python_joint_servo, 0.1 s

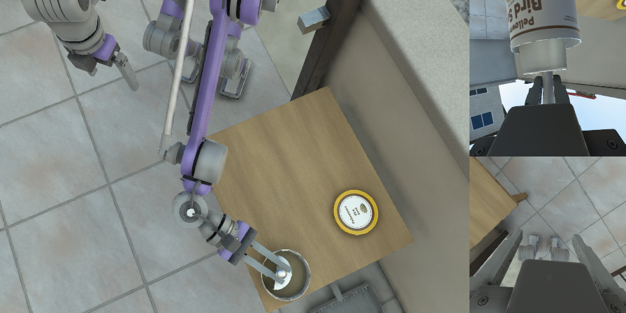R joints -21 16 102 -4 79 21, 443 4 312, 0 0 -100, 0 -100 0, 80. L joints 4 70 113 -74 70 -86, 671 450 162, 21 93 -31, -97 23 4, 16. Torso joints 129. Camera 673 343 975, -24 -9 -97, -35 93 0
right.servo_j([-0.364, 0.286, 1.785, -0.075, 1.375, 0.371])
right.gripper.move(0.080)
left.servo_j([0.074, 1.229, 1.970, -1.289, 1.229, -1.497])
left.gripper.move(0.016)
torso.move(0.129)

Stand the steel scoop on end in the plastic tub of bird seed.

left.gripper.move(0.048)
